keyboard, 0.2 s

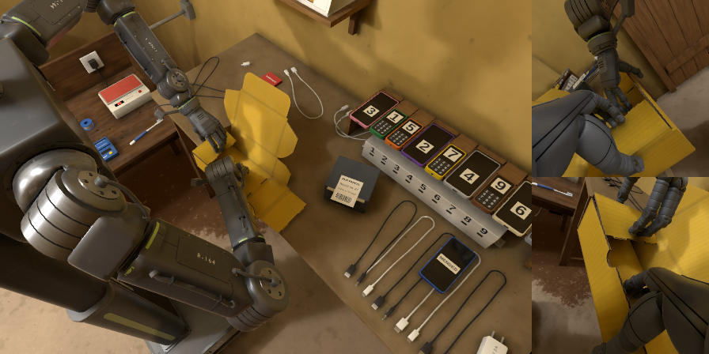R -164 797 481, -4 99 -12, 8 13 99, 81, tips 14 -6 103, 17 89 104, 3 89 105, -11 91 102, -23 88 86. L -230 744 599, 8 99 -8, -73 11 67, 50, tips 14 -6 105, 17 -67 105, 3 -70 105, -10 -64 102, -23 -66 92. Base. Camera 1668, -7 84 54, 100 9 0

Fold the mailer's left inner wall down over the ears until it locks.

R> d2 r5 w1 k3 q2 j1 middle -1 1 1 L> x15 index 0 -1 1
